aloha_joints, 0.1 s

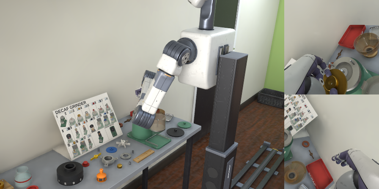R joints 5 53 2 126 62 -79 0, 450 -300 396, 0 0 -100, 87 50 0, 96, tips 15 -12 123, 21 106 124, 4 106 125, -13 107 122, -28 104 102. L joints 14 21 -49 121 9 -80 27, 411 12 263, 0 0 -100, -87 49 0, 15, tips 17 -26 107, 18 -67 108, 6 -45 62, -10 -43 55, -22 -42 51. Torso joints 921. Base. Camera -642 1353 961, 58 -73 -36, -77 -63 3
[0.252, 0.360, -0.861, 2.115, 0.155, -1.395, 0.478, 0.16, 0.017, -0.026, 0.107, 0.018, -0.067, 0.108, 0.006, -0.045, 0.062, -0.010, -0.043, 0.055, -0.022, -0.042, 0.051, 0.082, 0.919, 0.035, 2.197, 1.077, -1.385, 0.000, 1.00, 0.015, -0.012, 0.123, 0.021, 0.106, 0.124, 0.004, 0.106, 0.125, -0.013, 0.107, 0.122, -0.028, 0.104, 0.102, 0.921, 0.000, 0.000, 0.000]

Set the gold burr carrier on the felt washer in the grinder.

[0.315, 0.268, -0.881, 1.966, 0.154, -1.354, 0.456, 0.00, 0.017, -0.033, 0.104, 0.018, -0.058, 0.104, 0.006, -0.045, 0.062, -0.010, -0.044, 0.055, -0.021, -0.041, 0.051, 0.081, 0.919, 0.036, 2.201, 1.076, -1.385, 0.002, 1.00, 0.015, -0.012, 0.123, 0.021, 0.106, 0.124, 0.004, 0.106, 0.125, -0.013, 0.107, 0.122, -0.028, 0.104, 0.102, 0.921, 0.000, 0.000, 0.000]
